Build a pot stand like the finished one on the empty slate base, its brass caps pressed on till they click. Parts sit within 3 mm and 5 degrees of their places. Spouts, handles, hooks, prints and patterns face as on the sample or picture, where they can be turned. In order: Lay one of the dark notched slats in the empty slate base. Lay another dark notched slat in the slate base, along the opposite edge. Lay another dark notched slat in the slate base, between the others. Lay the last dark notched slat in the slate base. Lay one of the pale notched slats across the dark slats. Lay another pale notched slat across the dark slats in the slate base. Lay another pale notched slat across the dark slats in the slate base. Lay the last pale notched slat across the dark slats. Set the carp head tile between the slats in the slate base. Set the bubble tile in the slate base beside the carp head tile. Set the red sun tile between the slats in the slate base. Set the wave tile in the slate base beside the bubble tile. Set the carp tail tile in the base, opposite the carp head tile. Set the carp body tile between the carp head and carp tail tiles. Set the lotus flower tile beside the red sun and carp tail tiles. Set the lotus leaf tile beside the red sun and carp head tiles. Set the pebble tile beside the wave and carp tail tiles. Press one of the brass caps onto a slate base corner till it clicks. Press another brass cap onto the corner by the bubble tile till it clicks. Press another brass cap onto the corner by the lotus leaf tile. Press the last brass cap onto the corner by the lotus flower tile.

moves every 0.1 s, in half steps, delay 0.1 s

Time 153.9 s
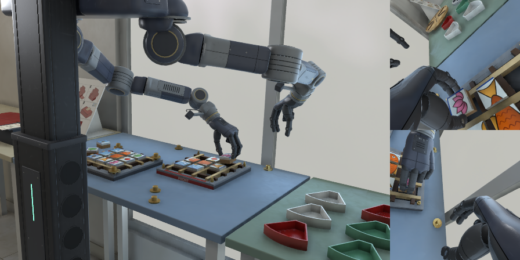C514 R577584598500600500458500591049t515514625i524578625m507579626r490540566l479539560e555520509 L531610608515599502420511559040t514482625i523426625m506426626r490457556l478458551e429547623

Lt501490498
hold
hold
L494498502
L493496503
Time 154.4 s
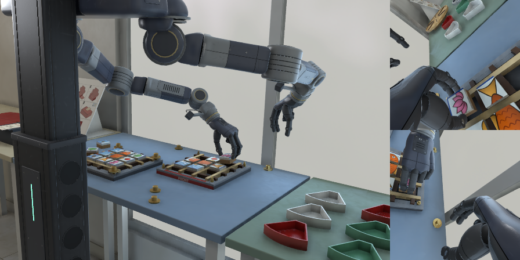C514 R577584598500600500458500591049t515514625i524578625m507579626r490540566l479539560e555520509 L532610608515599502420511559040t514482624i523426625m506426626r490457556l478458551e428547623

hold
hold
hold
L497500497502500499500
L496504495501500497500
